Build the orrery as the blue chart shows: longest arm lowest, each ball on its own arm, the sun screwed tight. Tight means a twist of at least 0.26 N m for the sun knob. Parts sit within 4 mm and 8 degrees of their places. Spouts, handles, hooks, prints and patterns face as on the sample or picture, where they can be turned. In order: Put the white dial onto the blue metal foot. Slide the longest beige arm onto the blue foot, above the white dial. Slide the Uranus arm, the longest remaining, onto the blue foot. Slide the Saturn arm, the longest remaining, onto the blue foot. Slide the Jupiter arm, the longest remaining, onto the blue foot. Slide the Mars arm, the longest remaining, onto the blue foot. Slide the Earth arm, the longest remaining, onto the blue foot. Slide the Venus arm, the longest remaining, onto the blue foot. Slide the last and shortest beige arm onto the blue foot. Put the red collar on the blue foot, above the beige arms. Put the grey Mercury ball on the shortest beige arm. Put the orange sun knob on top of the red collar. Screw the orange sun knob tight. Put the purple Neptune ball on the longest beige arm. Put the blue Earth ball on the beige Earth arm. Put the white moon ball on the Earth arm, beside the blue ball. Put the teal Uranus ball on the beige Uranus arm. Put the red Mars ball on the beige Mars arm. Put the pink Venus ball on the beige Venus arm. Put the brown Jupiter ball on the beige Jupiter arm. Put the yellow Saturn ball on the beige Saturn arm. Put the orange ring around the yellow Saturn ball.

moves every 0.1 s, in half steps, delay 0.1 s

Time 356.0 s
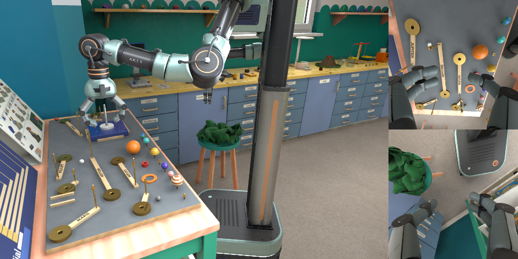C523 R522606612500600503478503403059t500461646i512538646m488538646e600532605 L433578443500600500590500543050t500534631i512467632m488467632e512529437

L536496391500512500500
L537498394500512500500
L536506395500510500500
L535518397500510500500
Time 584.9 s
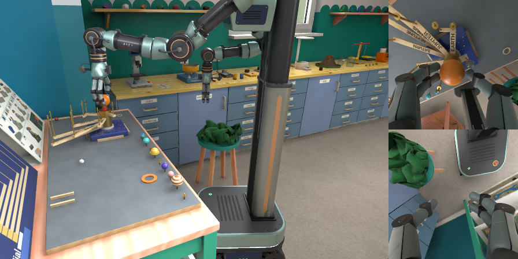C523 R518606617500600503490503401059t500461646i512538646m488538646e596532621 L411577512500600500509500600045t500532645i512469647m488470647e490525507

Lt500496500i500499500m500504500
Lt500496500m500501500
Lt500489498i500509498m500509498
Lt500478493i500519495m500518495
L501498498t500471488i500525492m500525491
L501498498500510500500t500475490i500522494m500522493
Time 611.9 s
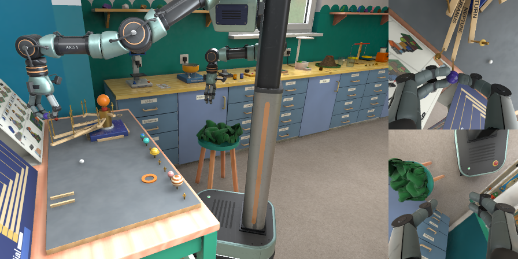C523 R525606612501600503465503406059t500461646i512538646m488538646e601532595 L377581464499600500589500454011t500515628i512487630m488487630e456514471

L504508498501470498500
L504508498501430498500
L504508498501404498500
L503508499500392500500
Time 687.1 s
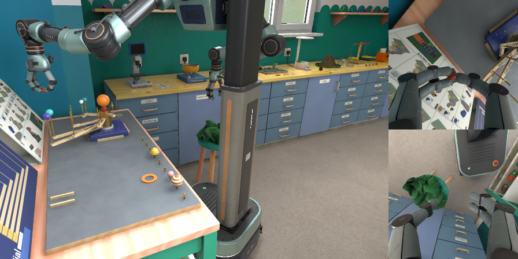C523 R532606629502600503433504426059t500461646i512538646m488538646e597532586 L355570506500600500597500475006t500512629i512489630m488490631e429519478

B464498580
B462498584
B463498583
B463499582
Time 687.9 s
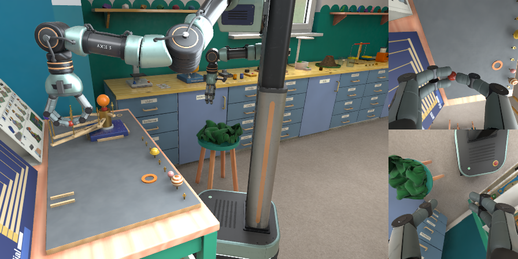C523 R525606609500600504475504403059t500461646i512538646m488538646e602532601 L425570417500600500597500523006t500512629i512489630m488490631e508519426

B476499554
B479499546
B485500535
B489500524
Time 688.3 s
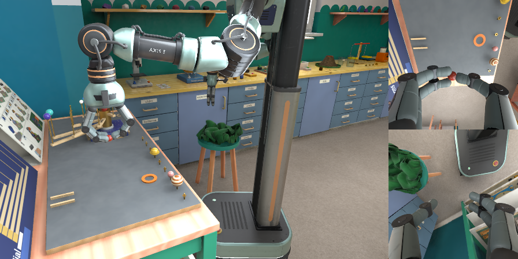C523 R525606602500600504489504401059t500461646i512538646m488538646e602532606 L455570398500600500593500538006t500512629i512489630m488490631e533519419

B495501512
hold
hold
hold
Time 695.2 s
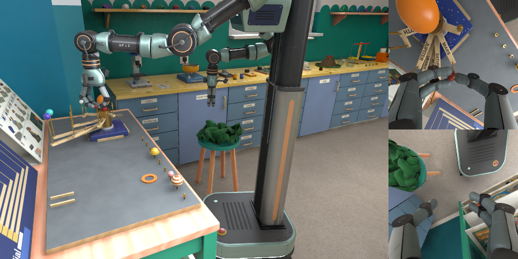C523 R524606601500600503493503400059t500461646i512538646m488538646e602532606 L412579486499600500588501452003t500511629i512490630m488491630e492518484

L500506496498616499500
L500506496498614499500
L500506496501614498500
L502506497501610498500
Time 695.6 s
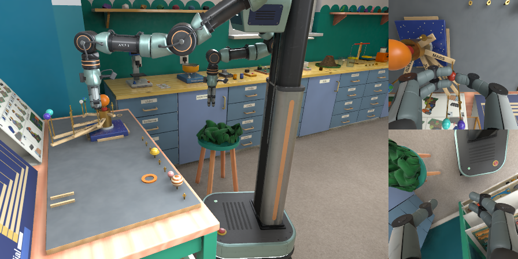C523 R524606601500600503493503400059t500461646i512538646m488538646e602532606 L412579486499600500528500404003t500511628i512490630m488490630e491517484

L501506498500592500500
L501506498500570500500
L502506497500538500500
hold
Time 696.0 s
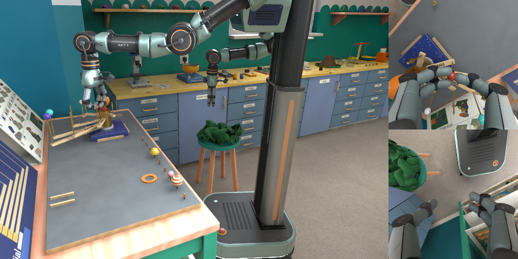C523 R524606601500600503493503400059t500461646i512538646m488538646e602532606 L411579486500600500469500405003t500511628i512490630m488490630e491516484

hold
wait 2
L504508498498496499500
L504510498498478499500
L504510498500456500500
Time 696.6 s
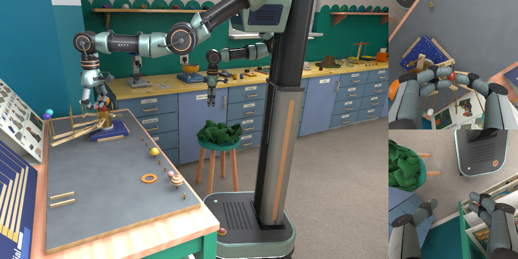C523 R524606601500600503493503400059t500461646i512538646m488538646e602532606 L411579486499600500469500405003t500511628i512490630m488490630e491517484

L504510498501424498500
L504510498501402498500
L505508499500392500500
L505508499500388500500
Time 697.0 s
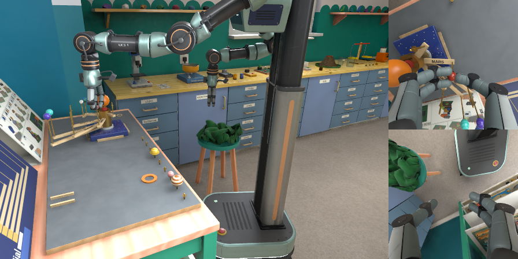C523 R525606601499600503493503400059t500461646i512538646m488538646e602532606 L412579486500600500515500401003t500511628i512490630m488490630e491516484

L505508499500386500500
L505508499501384498500
L504508500500386500500
L504508500500390500500
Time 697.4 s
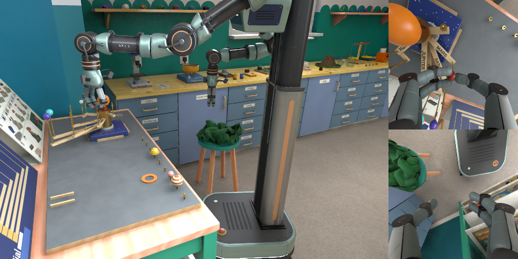C523 R524606601500600503493503400059t500461646i512538646m488538646e602532606 L412580486500600500581500442003t500511628i512490630m488490630e491517484

L504508500500388500500
L504508500501390498500
L503508499501408498500
L503508499500430500500
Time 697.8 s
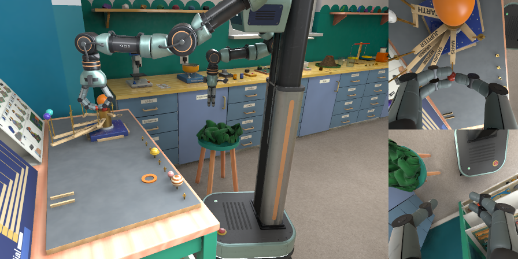C523 R524606601500600503493503400059t500461646i512538646m488538646e602532606 L412580487500600500599500514003t500511628i512490630m488490630e492517484

L503506499500460500500
hold
hold
hold
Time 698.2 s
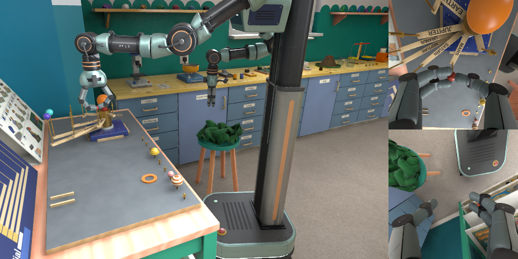C523 R524606601500600503493503400059t500461646i512538646m488538646e602532606 L412580487500600500589500545003t500511628i512490630m488491630e491517484

L504510498
L504512498500504500500
L504512498500522500500
L504512498501546498500
L505512496499574497500
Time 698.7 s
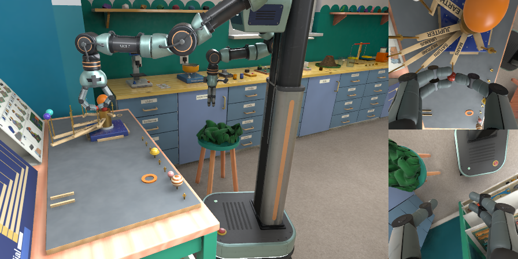C523 R525606601499600503493503400059t500461646i512538646m488538646e602532606 L412580487499600500593501536003t500511628i512490630m488491630e492517484

L505512496499598497500
L505512496498610499500
L505512496500614500500
L505512496501614498500
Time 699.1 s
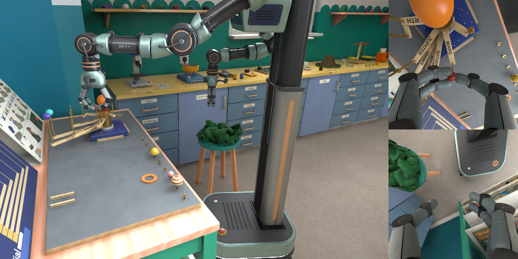C523 R524606601500600503493503400059t500461646i512538646m488538646e602532606 L412580486499600500596501470003t500511628i512490630m488491630e491517484

L504512498499614497500
L502512497499614497500
L504510498498614499500
L504512498498616499500
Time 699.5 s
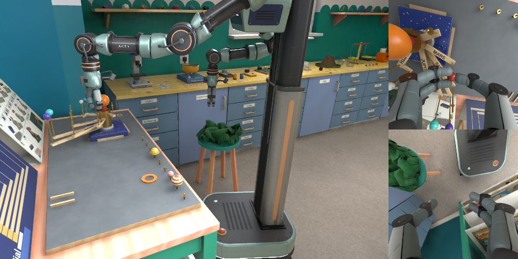C523 R524606601499600503493503400059t500461646i512538646m488538646e602532606 L412581486499600500546500411003t500511628i512491630m488491629e491517484

L503512499499610497500
L503512499499594497500
L504512498501566498500
L505512499501538498500
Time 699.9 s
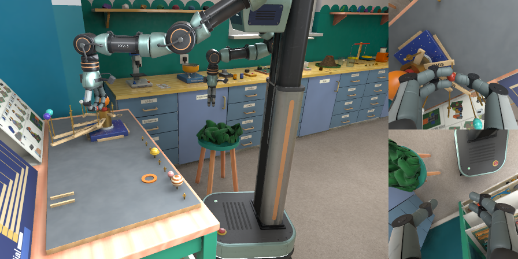C523 R525606601499600503493503400059t500461646i512538646m488538646e602532606 L411581486499600500479500402003t500511628i512491629m488491629e491516484

L505512499
L505512499498504499500
hold
hold
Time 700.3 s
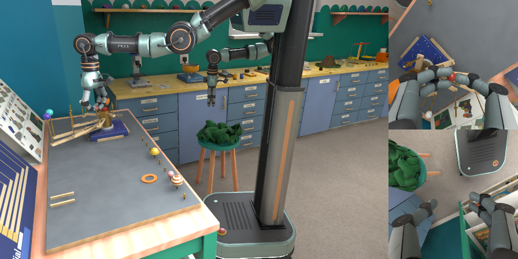C523 R525606601500600503493503400059t500461646i512538646m488538646e602532606 L411581486499600500469499405003t500511628i512491629m488491629e491516484

Lt500490494i500509496m500509496
Lt500497498i500503499m500503499
Lt500501500i500499500m500499500
Lt500502500i500498500m500498500
Lt500503500i500497500m500496500
Lt500504501i500496501m500496501
Lt500505501i500494501m500495501
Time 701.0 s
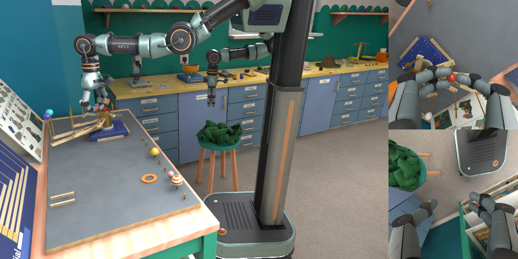C523 R524606601500600503493503400059t500461646i512538646m488538646e602532606 L411582486500600500469500405009t500514628i512488629m488488629e491517484

Lm500495502
Lt500502501m500497501
hold
L502496501
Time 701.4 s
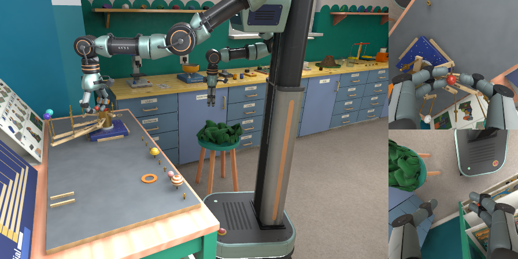C523 R524606601500600503493503400059t500461646i512538646m488538646e602532606 L412582486500600500468500405018t500518629i512483630m488483630e491517484

L500490500
L503480499
L503474499
L504474500
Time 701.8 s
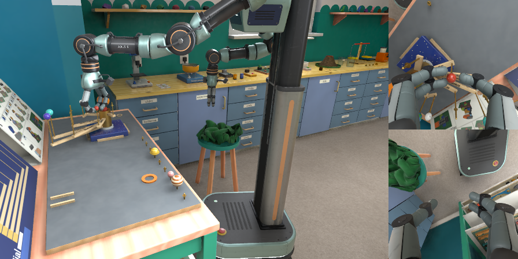C523 R524606601500600503493503400059t500461646i512538646m488538646e602532606 L411581486500600500468500405018t500518629i512483630m488483630e491517484

L507474497
L516478493
L538480481
L564484469t500503500i500498500m500497500
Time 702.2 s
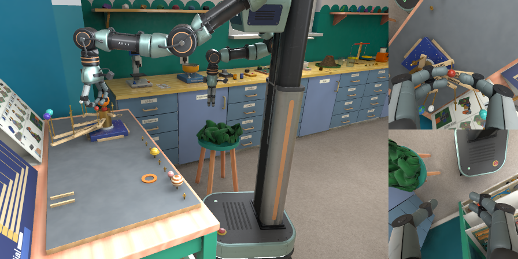C523 R524606601500600503493503400059t500461646i512538646m488538646e602532606 L413575485500600500468500405018t500518629i512483630m488483630e494521484

L587492457
L599496450i500498500
L601502447
L598506443
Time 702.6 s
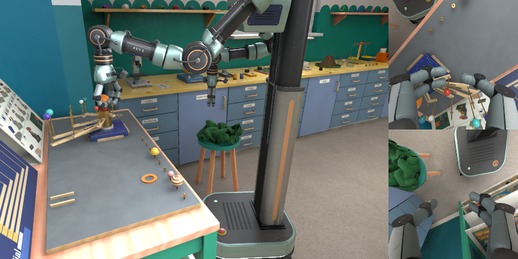C523 R524606601500600503493503400059t500461646i512538646m488538646e602532606 L428574478499600500468499405023t500521629i512481631m488480630e506533481

L596512439
L590514438
L588520432501500498500
L583524429
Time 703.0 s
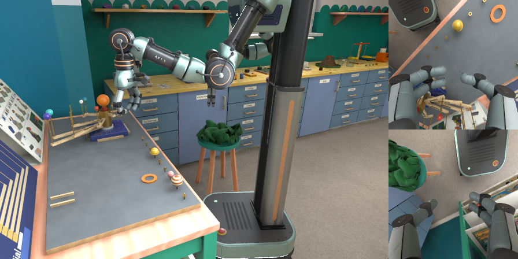C523 R524606601500600503493503400059t500461646i512538646m488538646e602532606 L450577464499600500468499405024t500521629i512480631m488480630e527544466

L579530424
L573534423
L571540419
L566542419
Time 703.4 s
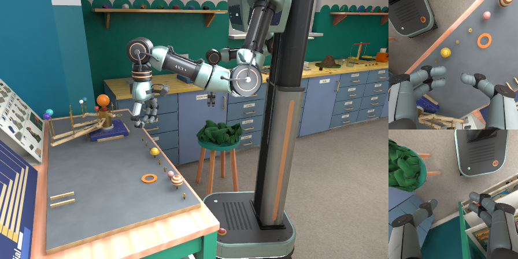C523 R524606601500600503493503400059t500461646i512538646m488538646e602532606 L464582450500600500468500405024t500521629i512480631m488480630e540544451

L559544419
L556544420
L552542426
L544536436
